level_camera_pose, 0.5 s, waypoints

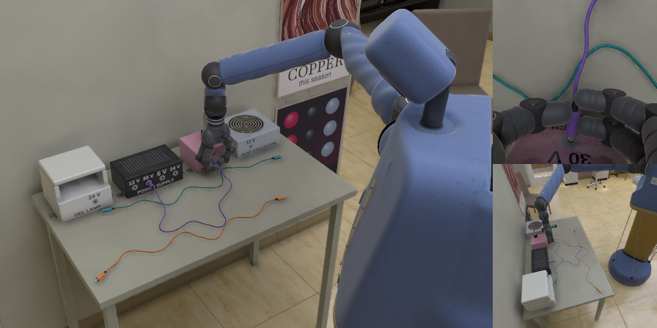R -86 1220 1772, 1 100 -2, -79 -1 -61, 2, tips 0 -14 158, 15 9 161, -15 13 161. Base. Camera 1257, 1 56 83, 100 -2 0
R479805693501600498421499439002t500500500i500500500m500500500 B500500500

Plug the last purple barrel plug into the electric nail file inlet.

R477805696501600498421499439000t500513494i500488493m500488494
